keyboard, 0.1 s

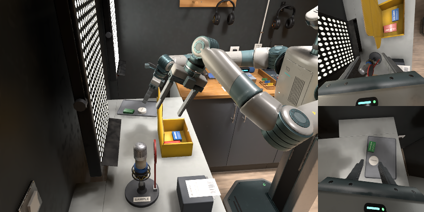R -72 642 1175, -44 89 7, 16 0 99, 56. L 44 442 729, -43 90 1, 90 42 10, 81. Base. Camera 754, 0 51 86, 100 -1 0

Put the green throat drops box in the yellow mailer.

R> a21 f4 w3 e1
